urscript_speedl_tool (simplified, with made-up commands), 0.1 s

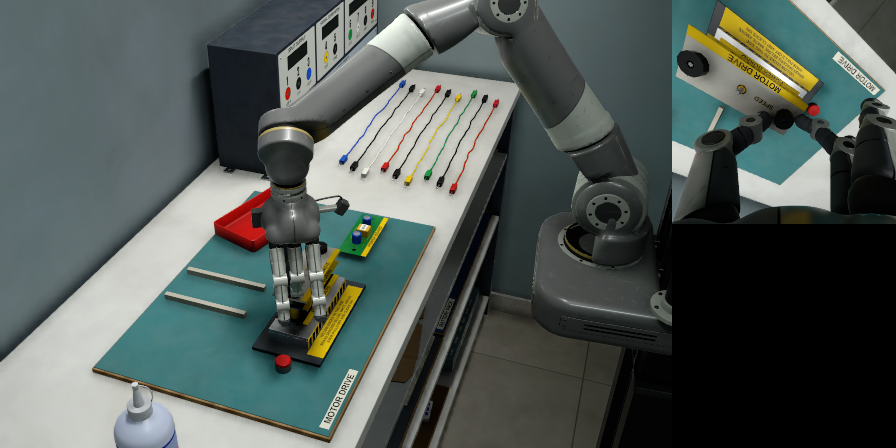R -84 838 1091, 0 100 0, 19 0 -98, 32, tips 0 -29 176, 30 106 171, 0 26 178, -30 100 174. Base. Camera 992, -1 55 83, 100 1 0

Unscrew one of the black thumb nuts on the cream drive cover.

speedl(in_tool([-0.005, 0.001, 0.003, 0.03, -0.01, 2.00]), a=5)
rq_move(199)
set_thumb([0.000, 0.000, 0.000])
set_index([0.000, 0.000, 0.000])
set_middle([0.000, 0.000, 0.000])
set_ring([0.000, 0.040, -0.028])
set_base([0.000, 0.000, 0.00])
